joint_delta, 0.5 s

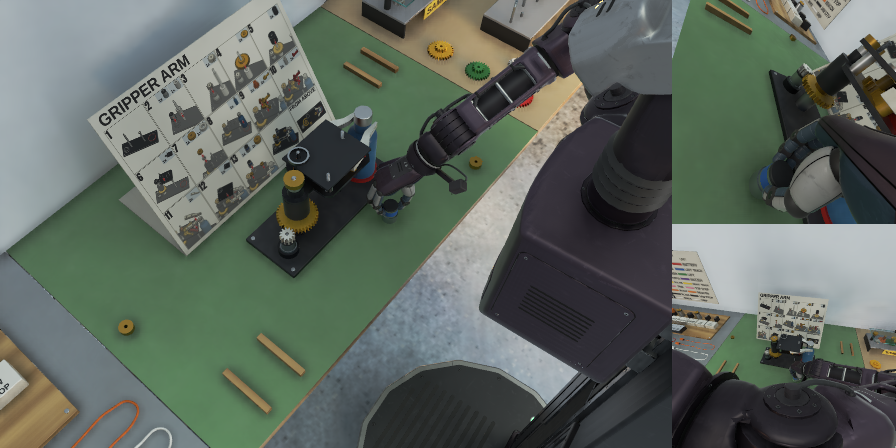R joints 49 65 -98 115 28 -26 35, 366 -175 37, 0 -1 -100, 71 71 -1, 21, tips 13 22 104, 20 56 105, 5 56 105, -8 34 53, -17 33 48. Torso joints 718. Base. Camera 71 415 1022, 31 -43 -85, -82 -58 0

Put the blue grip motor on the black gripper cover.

R609570501624633419438485t501513497i499494499m499492497r500500496l500500496 B500500500
